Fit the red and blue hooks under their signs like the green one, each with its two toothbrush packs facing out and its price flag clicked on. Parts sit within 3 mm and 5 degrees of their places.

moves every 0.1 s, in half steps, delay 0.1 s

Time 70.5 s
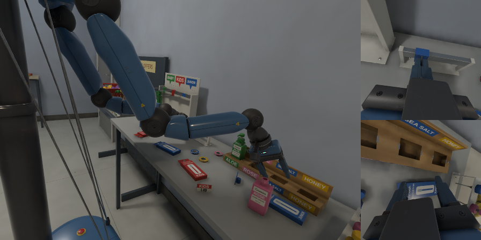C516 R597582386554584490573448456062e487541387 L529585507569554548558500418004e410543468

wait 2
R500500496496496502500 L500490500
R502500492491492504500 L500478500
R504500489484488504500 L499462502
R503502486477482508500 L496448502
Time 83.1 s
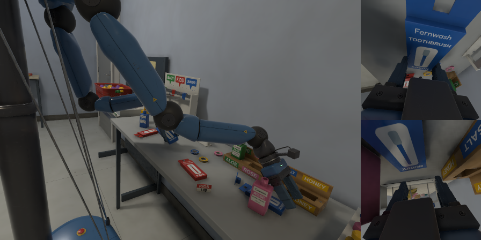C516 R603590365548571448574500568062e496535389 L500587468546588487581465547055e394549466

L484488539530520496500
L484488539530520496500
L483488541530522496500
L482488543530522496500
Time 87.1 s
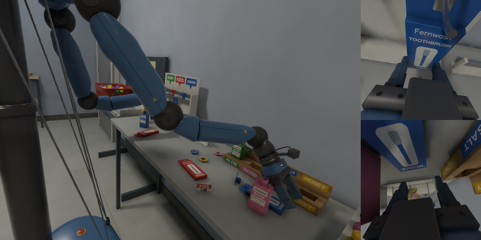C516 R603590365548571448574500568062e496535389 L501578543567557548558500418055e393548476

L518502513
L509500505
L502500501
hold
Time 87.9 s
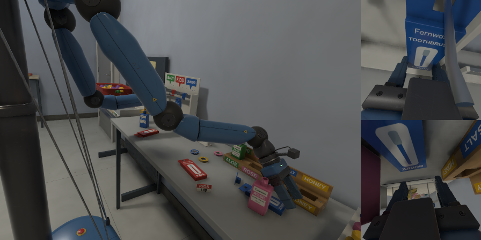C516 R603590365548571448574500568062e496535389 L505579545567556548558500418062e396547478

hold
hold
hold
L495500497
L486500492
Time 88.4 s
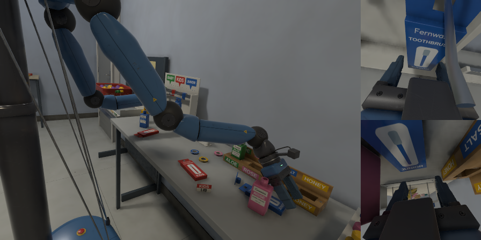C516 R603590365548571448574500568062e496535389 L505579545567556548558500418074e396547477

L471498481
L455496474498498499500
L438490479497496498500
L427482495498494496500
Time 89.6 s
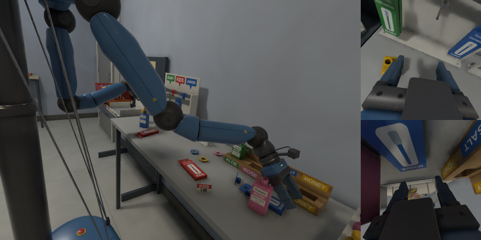C516 R603590365548571448574500568062e496535389 L456562554556558560576492436074e371552464

L411462546505482507500
L414464545507484508500
L429472540506486506500
L450482527504490505500
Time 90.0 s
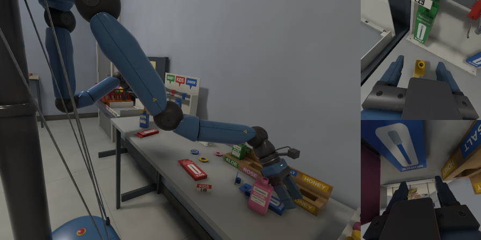C516 R603590365548571448574500568062e496535389 L438554564546558568584498445074e370552463

L473488515502494504500
L489494507
hold
hold
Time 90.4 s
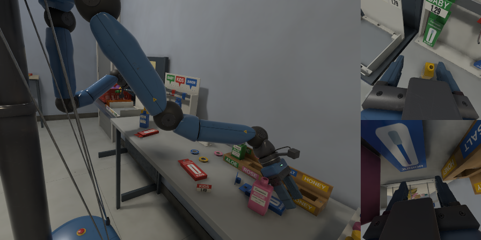C516 R603590365548571448574500568062e496535389 L434553566543558570585500447074e370552463

hold
R503486495502500497500
R508468491504500493500
R509446484507500488500
R506428481512500484500
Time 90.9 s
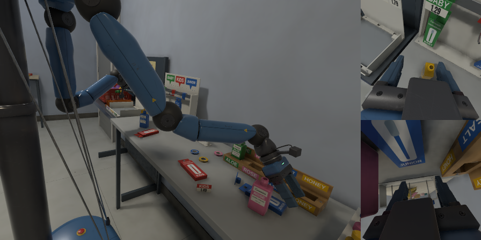C516 R604585363550570449574496568062e494537387 L434553566543558570585500447074e370552463

R497420482515498478500
R478422485517498478500
R456432493520498477500
R438444499520498477500
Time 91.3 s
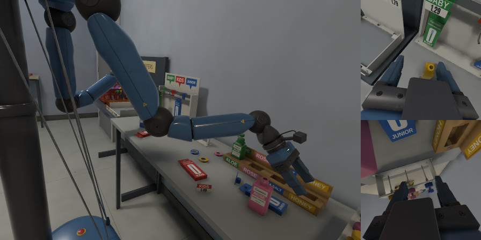C516 R601568360562567459571476567062e484543384 L434553566543558570585500447074e370552463

R425458503519498479500
R415468504521498480500
R410474504522496482500
R412478500522496485500
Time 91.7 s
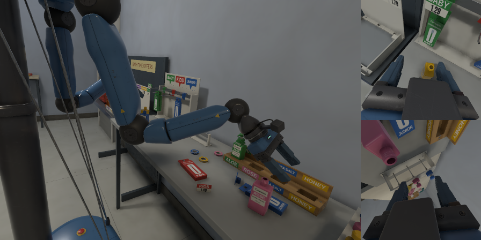C516 R584559361573561470564454562062e463550383 L434553566543558570585500447074e370552463

R416478498521498487500
R422478495519498490500
R442482492516498493500
R465490494509498496500
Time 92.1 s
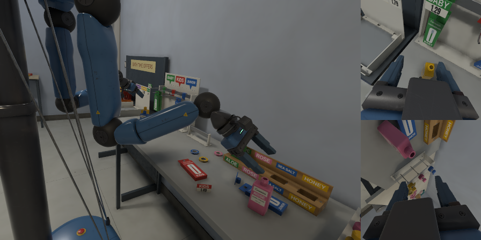C516 R566554360579558481557440556062e446552384 L434553566543557570585500447074e370552463

R484496496504500498500
hold
R500502500
hold
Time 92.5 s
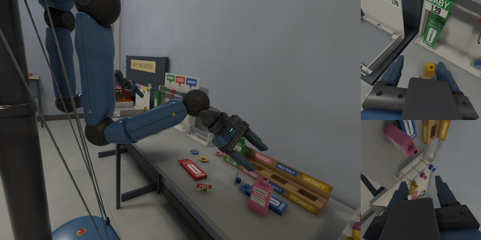C516 R563553359580557483556437554062e444552384 L434553566543558570585500447074e370552463

B500501500
B501508500
L500500500 B503521500
B505535499
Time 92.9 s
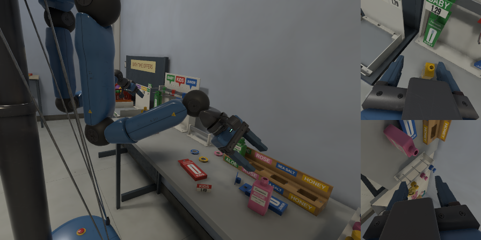C516 R562553361580557483556437554062e442552387 L433552567543557570585501447074e368552466

B506546499
R491490511 B507552500
B508553500
B507549499
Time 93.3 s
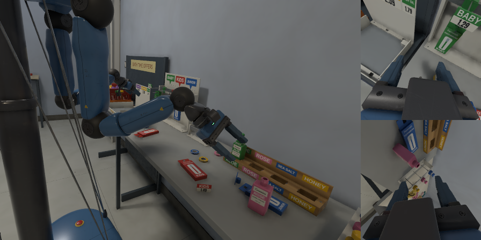C516 R549552379580557483556437554062e429552406 L421553585543558570585500447074e355552484

B506541499
B504529499
B502515500
hold
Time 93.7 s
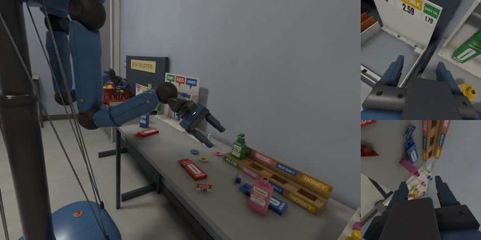C516 R539552392580557482556437554062e421552417 L411553599543558569585500447074e347552496

hold
hold
hold
hold
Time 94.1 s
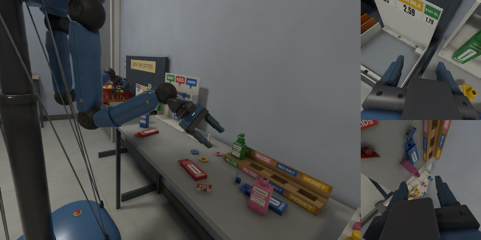C516 R540553391580557483556437554062e421552417 L412553598543557570585500447074e348552496

hold
R509508501497500505514 B500500500
R527524497496500511500
R550544494494498522500
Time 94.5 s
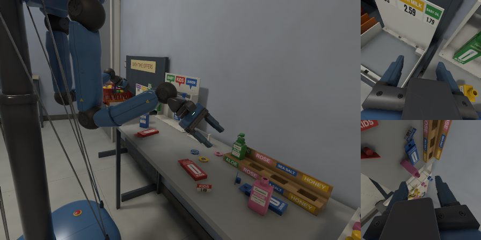C516 R541554392579559482558439555062e425552416 L411553599543558569585500447074e348552496

R566558497492496530500
R576562500490496533500
R577562503489496535500
R572560502491496536500
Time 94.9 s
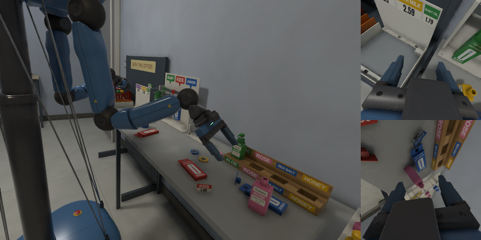C516 R556567391564574480568458559076e447548413 L412553598543557569585500447074e348552495

R567560499492494534500
R561558498494494535500
R552554498494494535500
R540548498495494534500
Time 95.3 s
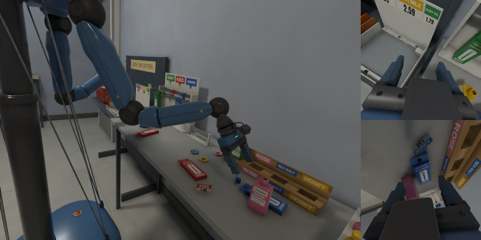C516 R571580391542588477574481564076e470537412 L412553598543557569585500447074e348552496

R529544498495494529500
R517532498497496521500
R508518498498498512500
R503506499499500506500
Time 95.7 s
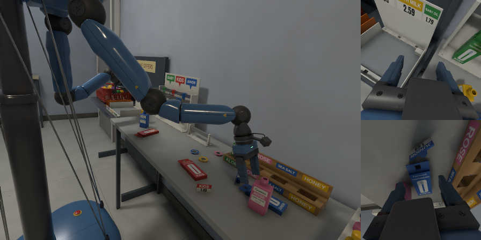C516 R577589390525594475574498567076e483527411 L412553598543558569585500447074e348552496

R500502500
hold
hold
R502504497
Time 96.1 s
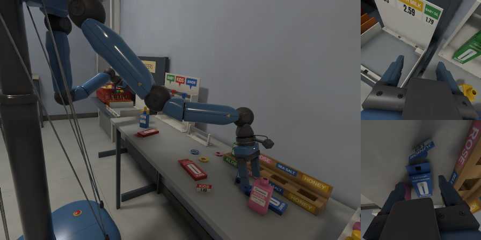C516 R577590390523594475574500567076e484526411 L412553598543557569585500447074e348552496

R503512495
R504522493
R503530490500498500500
R505532491
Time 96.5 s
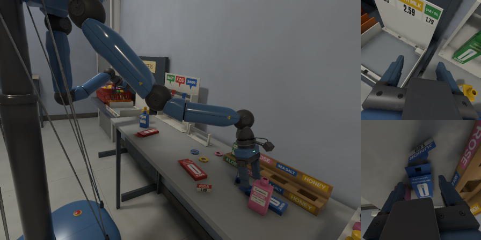C516 R578593389523594475574500567076e486524411 L412553598543558569585500447074e348552496

R503528495
R502518497
R501510498
hold
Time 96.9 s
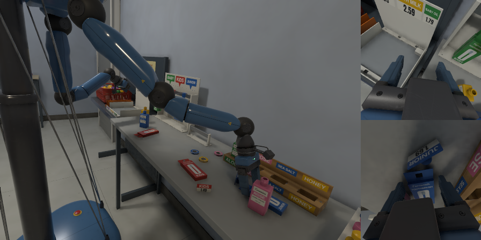C516 R579599388523594475573500568076e488522410 L412553598543558569585500447074e348552496

R500500500
R500500500500500500476
hold
hold
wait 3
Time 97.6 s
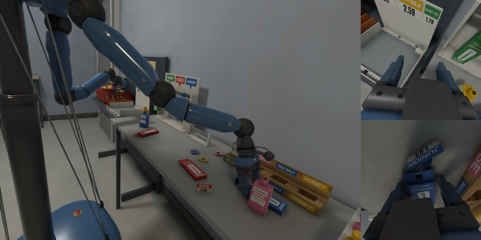C516 R579599388523594475573500568076e489522410 L412553598543558569585500447074e348552496

hold
hold
hold
hold
R499490502
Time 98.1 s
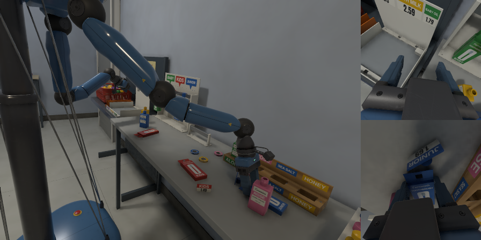C516 R579599388523594475573500568055e489522410 L412553598543558569585500447074e348552496

R497476505502502501500
R492460518505506499500
R486446533511510497500
R476438553516516496500
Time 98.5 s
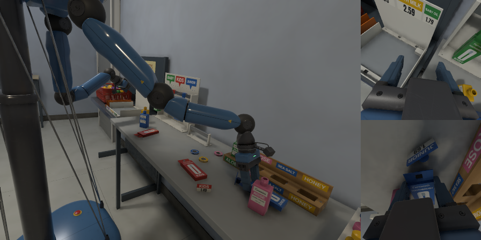C516 R578593391524594477575497566055e484526411 L412553598543558569585500447074e348552496

R467436569522522494500
R462440578525524493500
R460446581526524494500
R458452582526526494500
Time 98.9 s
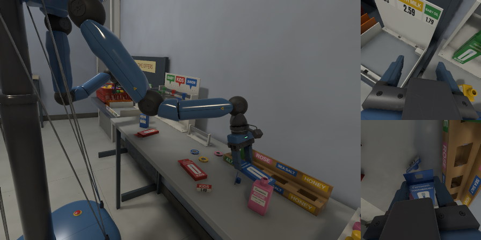C516 R570579406526596489584483551055e475534415 L412553598543558569585500447074e348552496

R456456581526526494500
R453462582526526494500
R452466583526526494500
R450470584526526494500
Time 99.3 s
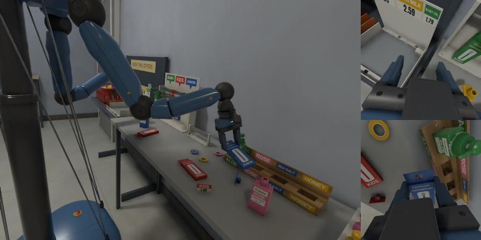C516 R560570424530595502591471529055e466540419 L412553598543558569585500447074e348552496

R448474583527526497500
R448478583528526495500
R446482582526526494500
R444486581526526494500
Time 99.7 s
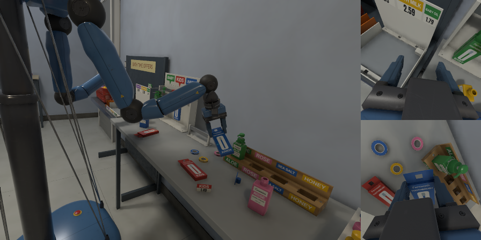C516 R549564442536592515593464503055e455545423 L412553598543558569585500447074e348552496

R443486583526524494500
R443488583526524494500
R443490583528524495500
R442492582528524495500
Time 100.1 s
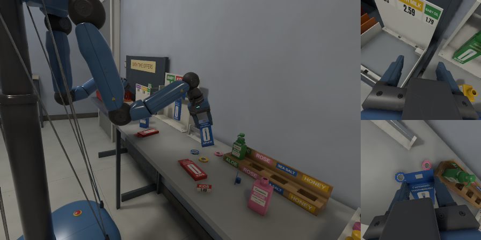C516 R536561461544587525589461478055e442549424 L412553598543558569585500447074e348552496

R439494583528522495500
R439494583529522494500
R439494583529522494500
R439496583529520494500
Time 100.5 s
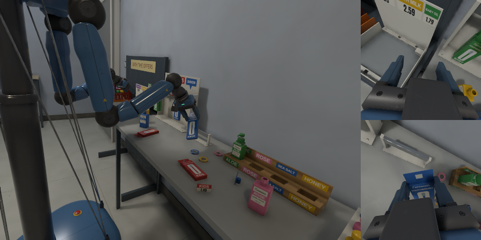C516 R523560479553578534582465454055e430551422 L412553598543558569585500447074e348552496

R439496583532518493500
R437494582532518493500
R437494582532518493500
R439492583532516493500
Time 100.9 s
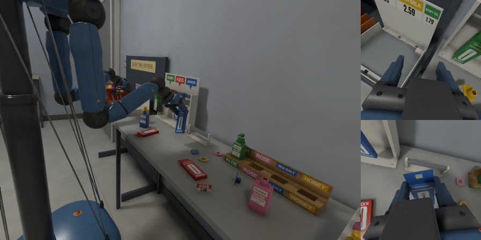C516 R509559498563566542571473435055e422552418 L412553598543558569585500447074e348552496

R440492581533514491500
R441490579533512491500
R441488579533510491500
R443486576533508491500
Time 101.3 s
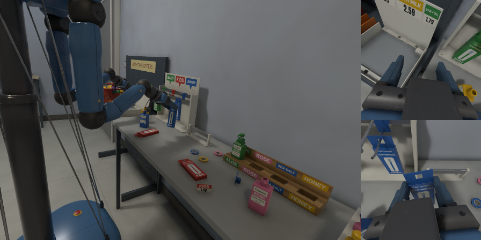C516 R495557516572549549562486423055e422552418 L412553598543558569585500447074e348552496

R448484571530506492500
R460486553522504494500
R474492533515504497500
R488496516
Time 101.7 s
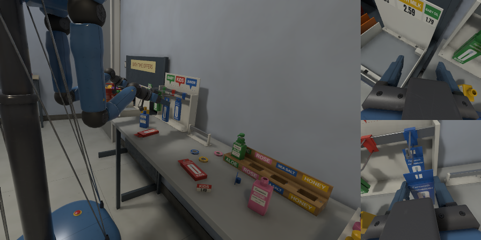C516 R485554530577535554558498419055e422552423 L412553598543558569585500447074e348552496

R498498503503500499500
hold
hold
hold
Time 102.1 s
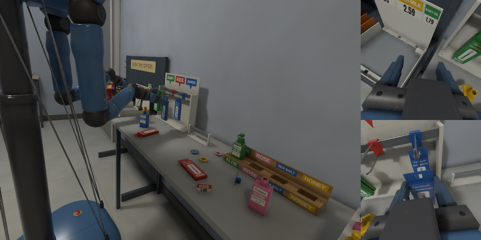C516 R484553531577533555558500418055e422552423 L412553598543557569585500447074e348552496

hold
R507500504
R516500509
R525500517
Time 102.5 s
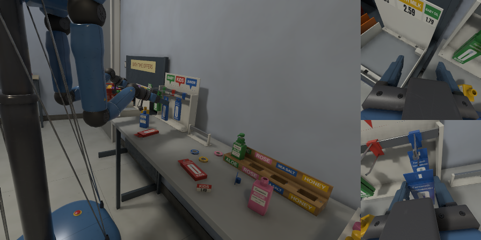C516 R486554532577534554558500418055e423552424 L412553598543557569585500447074e348552496

R532500525
R536502525
R533502523
R529504521
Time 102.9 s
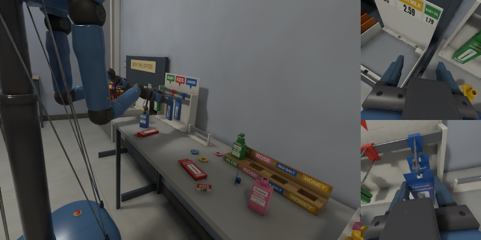C516 R494554537577534554558500418055e425551431 L412553598543558569585500447074e348552496

R529504521
R529502519
R525502517
R518504513
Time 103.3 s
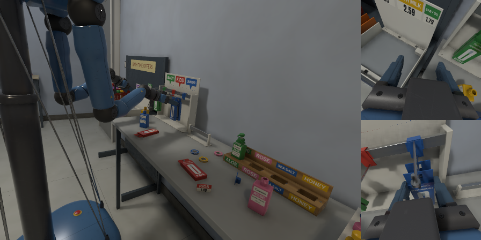C516 R500555542577533554558500418055e428550436 L412553598543558569585500447074e348552496

R508504507
hold
R500500500
hold
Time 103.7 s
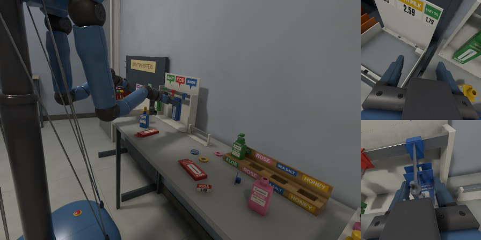C516 R501556543577534554558500418055e429549437 L412553598543558569585500447074e348552496

hold
R500500500500500500519
hold
hold
hold
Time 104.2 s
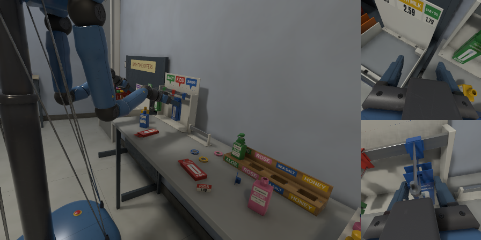C516 R501556543577533554558500418073e429549437 L412553598543558569585500447074e348552496

hold
hold
R498498499
R491498492
R479500484
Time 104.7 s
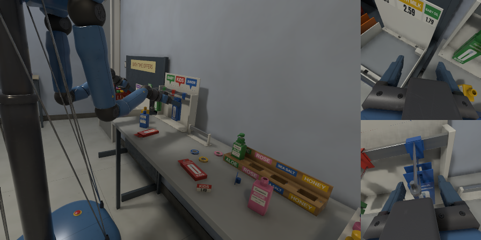C516 R500556542577534554558500418074e428549436 L412553598543558569585500447074e348552496

R466500471497500501500
R460502457495498501503
R470504439486496504500
R488508424478492506500
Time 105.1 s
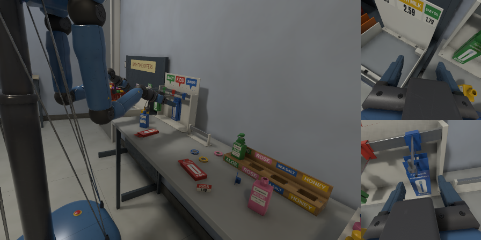C516 R493556533575538554559496420074e424551427 L412553598543558569585500447074e348552496

R507514412473488507500
R520518405470486508500
R525520404468484507500
R528520403467484506500
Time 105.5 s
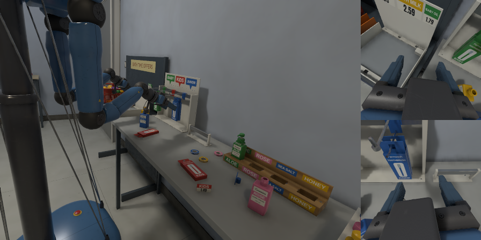C516 R496560512567554551568483429077e420552415 L412553598543557569585500447074e348552496

R530522404467482506500
R529522406469480505500
R528522407469480505500
R528522410467480504500
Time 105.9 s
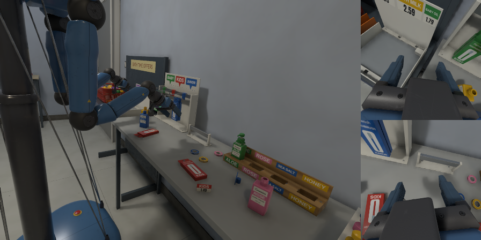C516 R502565491557568546579471446077e415552411 L412553598543557569585500447074e348552496

R529524413467480504500
R528524415469480505500
R527522416469478505500
R527522421468478503500
